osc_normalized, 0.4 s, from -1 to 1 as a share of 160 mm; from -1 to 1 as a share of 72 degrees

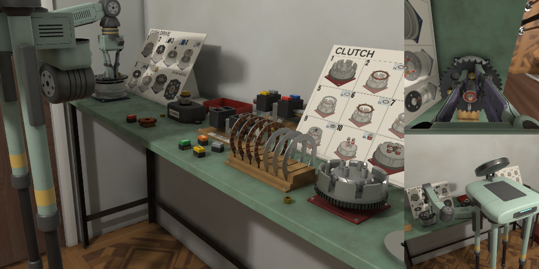R 530 399 109, 0 0 -100, -100 -6 0, 13. Base. Camera -90 -1032 356, 57 76 -31, 81 -59 1

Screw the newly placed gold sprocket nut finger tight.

[0.000, -0.002, -0.001, 0.001, 0.000, -0.709, 1.00, 0.000, 0.000, 0.000]
